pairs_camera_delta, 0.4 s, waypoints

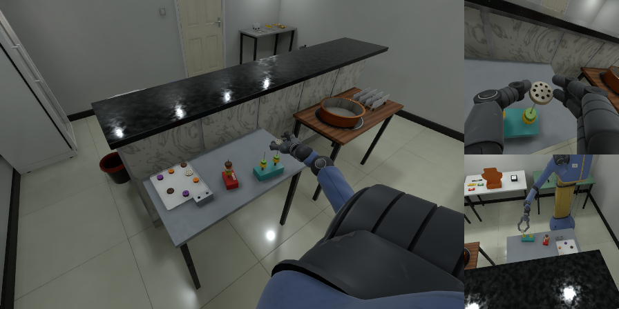R 259 -76 1155, -20 -27 94, 92 -37 9, 39, tips 0 -31 177, 15 29 177, -15 33 178. Base. Head -38 42. Camera 956, 0 -74 -67

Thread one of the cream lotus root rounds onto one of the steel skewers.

position x=-2 y=+16 z=+3 rotation rx=+0.4 ry=-0.1 rz=+0.1 grip=-16 thumb thumb_x=+0 thumb_y=+3 thumb_z=-1 index index_x=+0 index_y=+0 index_z=+0 middle middle_x=+0 middle_y=-5 middle_z=-1 | base forward=+0 left=+0 turn_left=+0.0
